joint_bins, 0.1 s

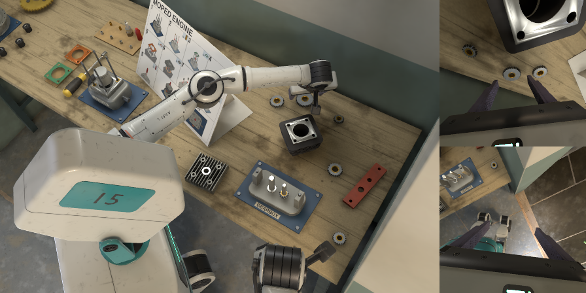R joints -23 134 62 115 -42 95 -121, 311 -205 291, 0 0 -100, 0 -100 0, 128. L joints 97 19 -120 35 -90 80 -88, 671 383 52, 11 42 -90, -96 26 0, 81. Torso joints 276. Base. Camera 231 -358 1202, 9 50 -86, 93 -35 -11

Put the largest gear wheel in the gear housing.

128 128 128 128 128 128 128 255 125 128 128 128 127 126 129 162 128 128 128 128
